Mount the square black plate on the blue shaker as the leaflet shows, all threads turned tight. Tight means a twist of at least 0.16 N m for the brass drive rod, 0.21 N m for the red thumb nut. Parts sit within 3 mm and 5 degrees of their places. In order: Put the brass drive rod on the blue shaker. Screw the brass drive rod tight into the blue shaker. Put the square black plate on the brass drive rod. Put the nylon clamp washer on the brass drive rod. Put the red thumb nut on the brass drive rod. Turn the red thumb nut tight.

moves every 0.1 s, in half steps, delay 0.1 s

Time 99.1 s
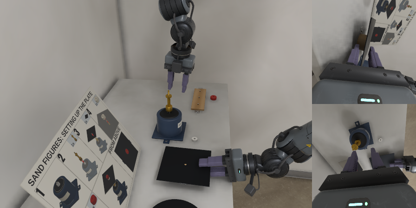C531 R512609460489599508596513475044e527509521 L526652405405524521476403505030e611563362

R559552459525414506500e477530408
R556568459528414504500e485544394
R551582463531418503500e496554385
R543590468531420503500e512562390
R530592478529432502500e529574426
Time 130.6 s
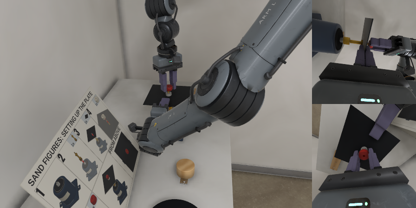C531 R504612466500600500412500453029e529506525 L501617455522493597498400494006e527556353

R501510498
R500510500
R500510500
R500508500
R500506500
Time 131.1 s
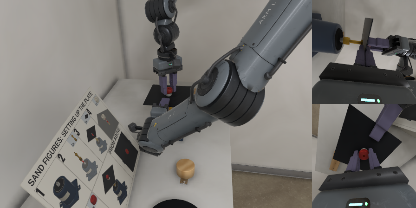C531 R504614466500600500412500453029e529508524 L501617455522493597499400494006e527556353

hold
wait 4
R500508500500546500500
R500508500500592500500
R500508500500606500500
R500508500500608500500
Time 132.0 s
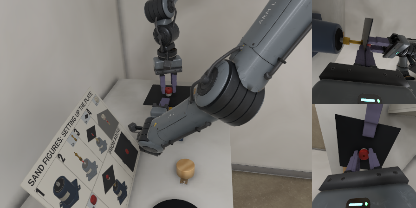C531 R504614466500600500400500495029e530511525 L501617455522493597499400494006e527556353

R500508500500608500500
R500508500500608500500
R500508500500608500500e512524500
R500508500500608500500e512522500
R500508500500608500500e504510498
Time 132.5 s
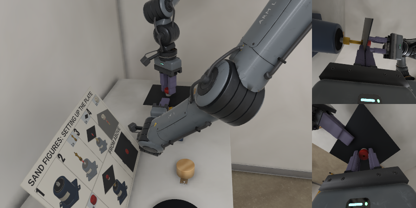C531 R504614466500600500444500583029e534518527 L501617455522493597498400494006e527556353

R500508500500610500500e503508499
R500508500500610500500e501506498
R500508500500608500500e501504498 L500500500
R500508500500608500500e501502498
R499508502500608500500e501504498
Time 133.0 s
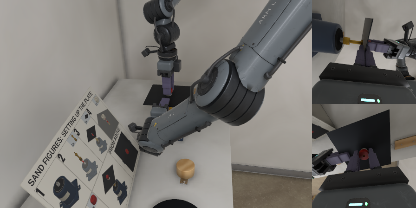C531 R504614466500600500541500591029e534519527 L501617455522493597498400494006e527556353

R499508502500608500500e503508499
R499508502500608500500e501504498
R499508502500608500500e501504498
R499508502500608500500e501502498
R499508502500608500500e504510498
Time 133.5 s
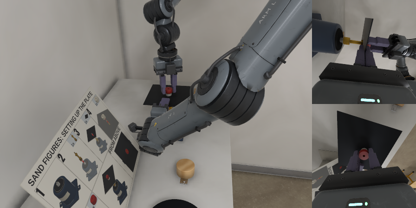C531 R504614466500600500599500512029e535519527 L501617455522493597498400494006e527556353

R499508502500608500500e501504498
R499508502500610500500e501506498
R499508502500608500500e498500499
R499508502500608500500e501504498
R500508500500608500500e499500497
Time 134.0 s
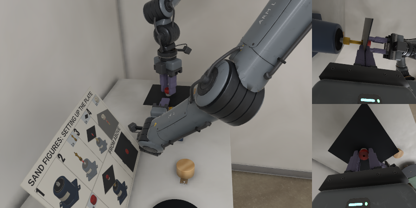C531 R504614466500600500562500421029e535519527 L501617455522493597499400494006e527556353

R500508500500608500500e501504498
R500508500500600500510e507516500
R500508500500562500500
R500508500500522500500
R500508500500506500500
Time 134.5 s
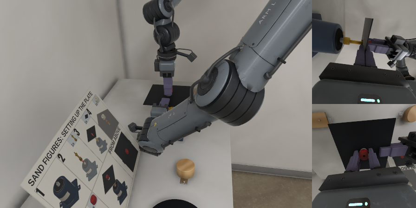C531 R503614466500600500488500401029e535521527 L501617455522493597499400494006e527556353

hold
hold
hold
hold
R499500502500454500500
R499500502500406500500
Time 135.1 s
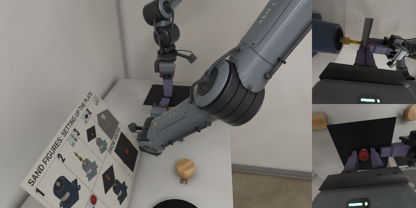C531 R504615466500600500492500400039e536521526 L501617455522494597498400494006e527556353

R500500500500392500500e487472499
R500498500500392500500
R500498500500392500500
R501500498500392500500e484472495
R500500500500392500500
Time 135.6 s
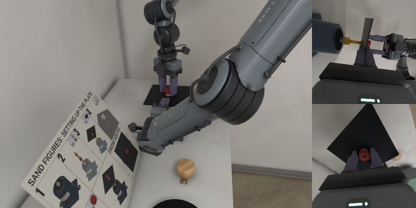C531 R503615466500600500581500442039e532515526 L501617455522493597499400494006e527555353

R499500502500392500500
R500500500498392499500
R500500500498392499500e485468491
R500498500500392500500
R500498500500392500500
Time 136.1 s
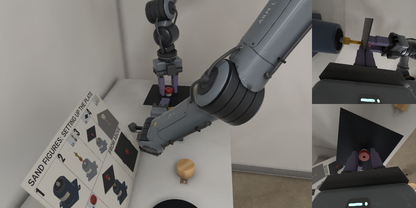C531 R503615466500600500591500541039e528507524 L501617455522493597498400494006e527556353

R502500501500392500500e485468486
R500500500499392502500
R500498500499392502500e493478493
R500500500500392500500e494486491
R500500500500392500500e498496496
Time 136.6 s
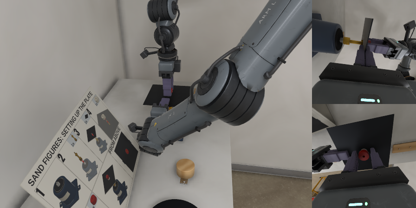C531 R504615466500600500510500599039e525499520 L501617455522493597498400494006e527556353

R499498502500392500500e500500500
R501500503500392500500e500500500
R500500500500392500500e500502500
R500500500500392500500e498496496
R500500500500392500500e500500500
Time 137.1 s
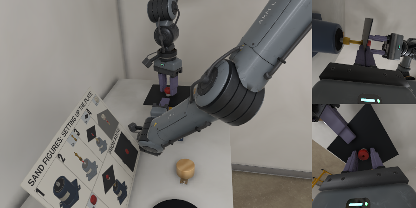C531 R504615466500600500419500559039e524499520 L501617455522493597499400494006e527556353

R498498499500392500500e500500500
R500500500500392500500e500500500
R500500500498390499500
R502500501498400499500
R500498500500438500500
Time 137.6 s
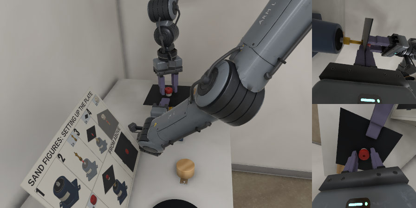C531 R504615466500600500408500460039e523497519 L501617455522493597498400494006e527556353

hold
R500500500500496500500
R499500502500500500461
hold
hold
hold
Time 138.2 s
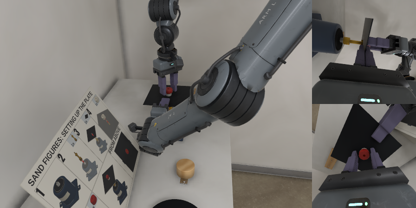C531 R504615466500600500417500444039e522495517 L501617455522493597498400494006e527556353

hold
hold
hold
hold
R502500501500546500500
R503500499500592500500
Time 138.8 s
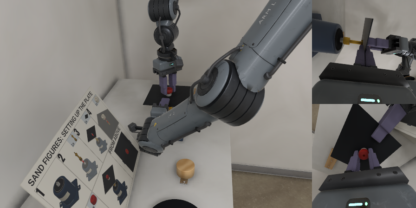C531 R503615466500600500417500444028e522495517 L501617455522493597499400494006e527556353

R500500500500606500500
R500502500500606500500
R500502500500608500500
R498502499500608500500
R498502499500608500500
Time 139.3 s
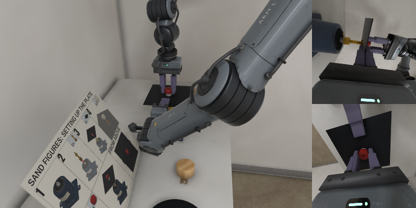C531 R504615466500600500407500537028e526503523 L501617455522493597499400494006e527556353

R498502499500608500500
R497502501500608500500e512524507
R497502501500606500500
R497502501500608500500
R496502502500608500500
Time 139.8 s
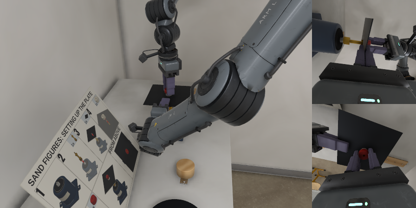C531 R504615466500600500484500599028e530511526 L501617455522493597498400494006e527556353

R496502502500608500500
R496502502500608500500
R495502504500608500500
R497502505500608500500e510514504
R497502505500608500500e501498503
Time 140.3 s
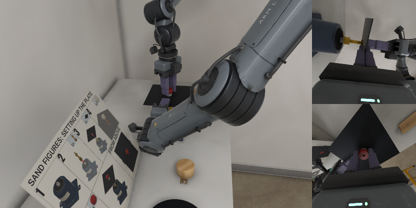C531 R504615466500600500577500564028e535519527 L501617455522493597498400494006e527556353

R497502505500606500500e502500501
R499502506500608500500e501498503
R499502506500608500500
R500502507500606500500e500500500
R500502507500608500500
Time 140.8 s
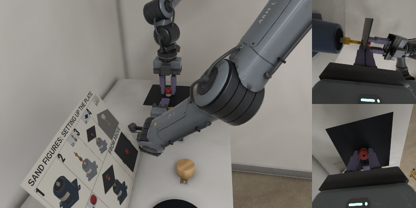C531 R503615465500600500594500467028e535520527 L501617455522493597499400494006e527556353

R501502506501608498500e497496501
R501502506501608498500e497496501
R502502504500608500500e499496502
R502502504501600498510
R502502504501560498500e501502498
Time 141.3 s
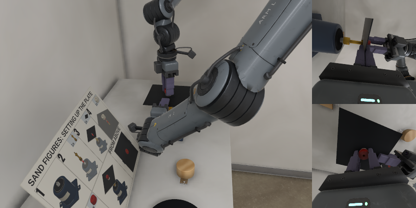C531 R503615466499600500519500402028e535519527 L501617455522494597499400494006e527556353

R503502502500520500500
hold
R500500500500500500500
hold
hold
hold
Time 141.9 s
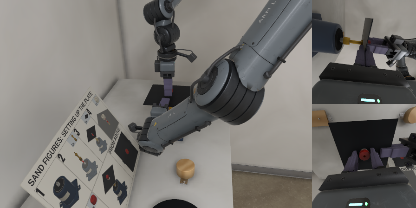C531 R504615466500600500492500400038e535520527 L501617455522493597499400494006e527556353

R500500500500454500500
R500500500500406500500
R500500500500392500500e485472498
R500500500500392500500
R500498500500392500500
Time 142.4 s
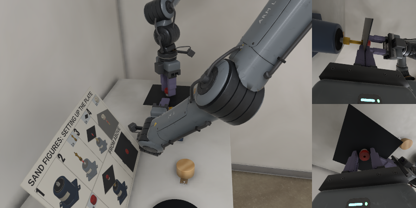C531 R504615466500600500555500416038e533516526 L501617455522493597499400494006e527556353

R501500498500392500500
R500500500500390500500e484468492
R500500500500392500500
R499500502500392500500
R500500500500392500500e486472489
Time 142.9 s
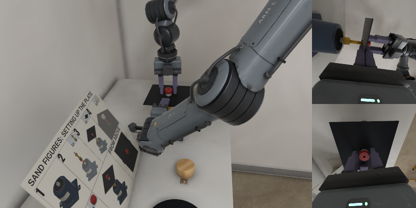C531 R503615466500600500600500506038e529508525 L501617455522493597499400494006e527556353

R500498500500392500500
R500500500500392500500e485468486
R501500498498392499500
R500500500500392500500
R499500502500392500500e494486491
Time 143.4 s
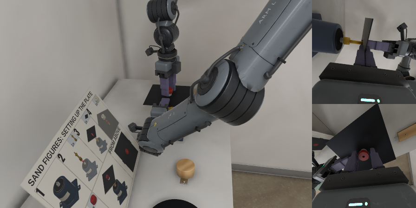C531 R504615466500600500545500589038e525500521 L501617455522493597499400494006e527556353

R500500500500392500500e502502504
R500500500500392500500e500500500
R500500500500392500500e498498496
R498498499498392499500e500500500
R500500500498392499500e500498500
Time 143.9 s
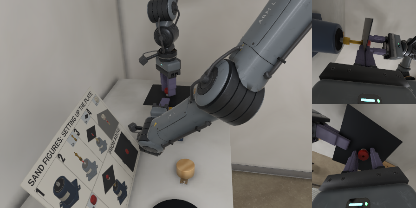C531 R504615466500600500446500584038e524499519 L501617455522493597499400494006e527556353

R499500502500392500500e500500500
R500500500499392502500e498498496
R500500500500392500500e500500500
R500500500500390500500e502504504
R500500500500392500500e498496496
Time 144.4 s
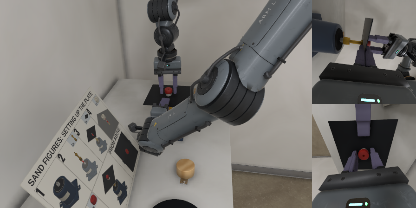C531 R503615466500600501400500495038e524498519 L501617455522493597499400494006e527556353

R500500500500400500500
R498500499500438500500
R500500500500478500500
hold
R502500501500502500462
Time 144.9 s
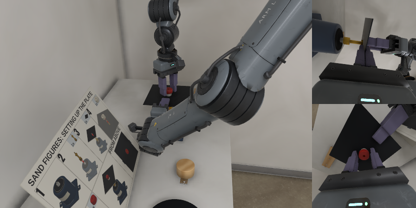C531 R503615466500600501420500440038e523496518 L501617455522493597498400494006e527556353

hold
R500500500
hold
hold
hold
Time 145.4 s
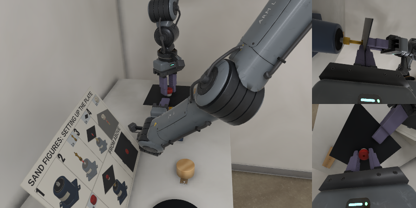C531 R503615466500600501420500440029e523496518 L501617455522493597499400494006e527556353

hold
hold
R502500501500544500500
R502500501500590500500
R502500501498606499500
R500500500498608499500
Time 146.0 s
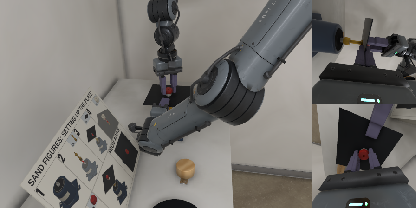C531 R504615466500600501402500480029e524499520 L501617455522494597499400494006e527556353

R500500500500608500500
R500500500500608500500
R500500500500608500500
R497500501500606500500
R497500501500606500500
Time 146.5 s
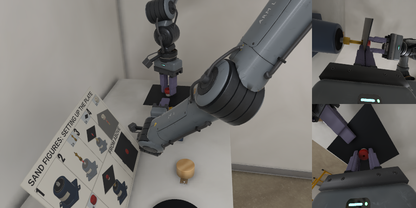C531 R504615466500600500433500574029e529508524 L501617455522493597498400494006e527556353

R497500501500608500500e514524508
R497500501500608500500
R496500502500608500500
R496500502500608500500
R496500502500608500500
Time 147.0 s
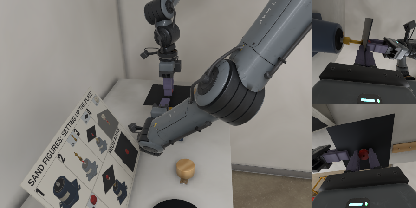C531 R504615466500600500530500595029e533516526 L501617455522493597498400494006e527556353

R498500503500608500500e512520503
R498500503500608500500e502502501
R497500505500608500500 L499498502
R497500505500608500500e502502501
R499500506500606500500e499496502
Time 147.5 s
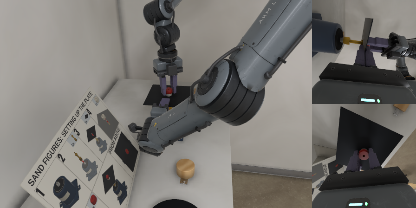C531 R504615466500600499597500523029e535520527 L501617454522494597499400494006e527556353

R499500506502606501500e497496501
R500500504503608499500e498500499
R500500504501608498500e498496499
R501500506501608498500e498498499
R501500506501608498500e497496498
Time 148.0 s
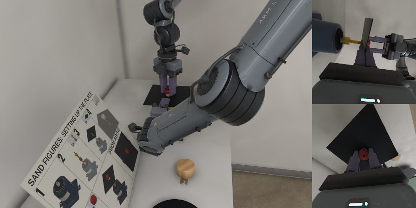C531 R503615466499600500569500428029e535520527 L501617455522494597498400494006e527556353

R501502506501606498500e498498499
R502502504501600498510
R502500504500562500500
R502500504500520500500
hold
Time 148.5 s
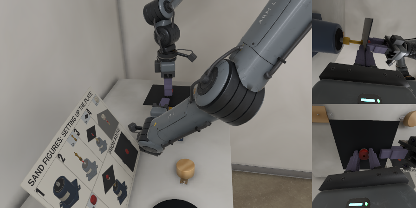C531 R503615466499600500498500400037e536521527 L501617455522494597499400494006e527556353

hold
hold
hold
R500500500500454500500
R500500500500408500500e486478496
R500500500500392500500
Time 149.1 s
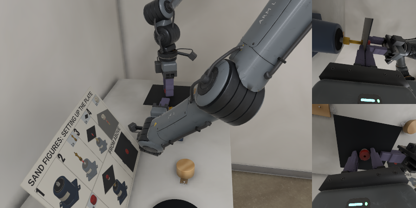C531 R504615466499600500522500402039e536520527 L501617455522493597499400494006e527556353

R498500499500392500500
R501500498500392500500e483470494
R501500498500392500500
R500500500500390500500
R500500500500390500500
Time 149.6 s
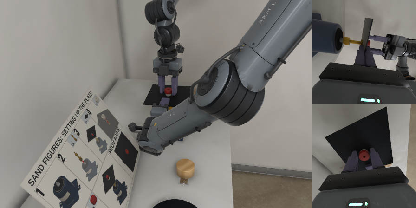C531 R503615466499600500595500470039e531513526 L501617455522493597499400494006e527556353

R499500502500392500500e483466489
R500500500500392500500
R500498500500392500500
R502500501500392500500
R500500500500392500500e484468483
